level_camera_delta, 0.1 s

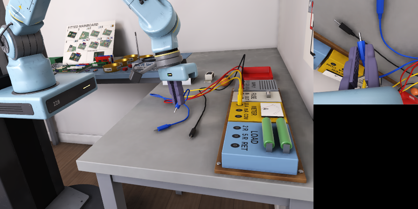R 26 217 595, 11 99 -12, -55 16 82, 11. Base. Camera 296, -4 35 93, 99 12 0

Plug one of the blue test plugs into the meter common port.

R518495487510507485490
